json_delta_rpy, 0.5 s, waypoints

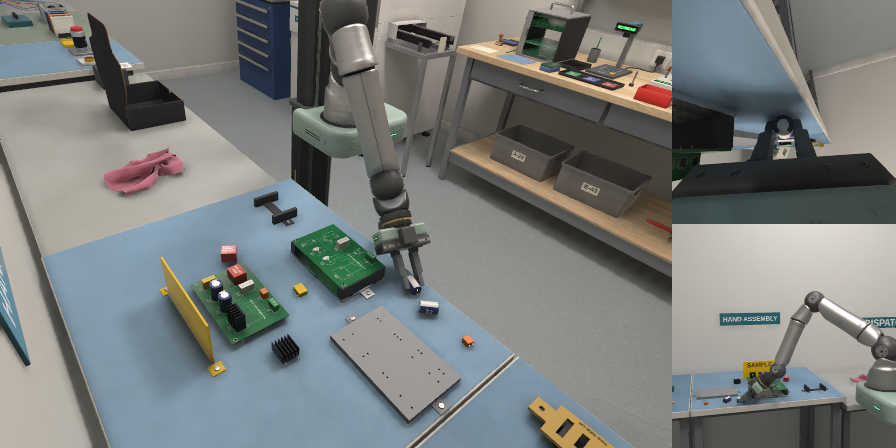R 613 -284 867, 73 -24 -64, 33 95 1, 23. Base. Camera 989 -850 1485, -60 54 -59, 62 78 7

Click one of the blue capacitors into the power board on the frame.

{"arm": {"position": {"x": -9.8, "y": -6.7, "z": 45.6}, "rotation": {"roll": 6.8, "pitch": -1.3, "yaw": -5.1}, "grip": 0.00}, "base": {"forward": -0.5, "left": 0.1, "turn_left": 0.0}}
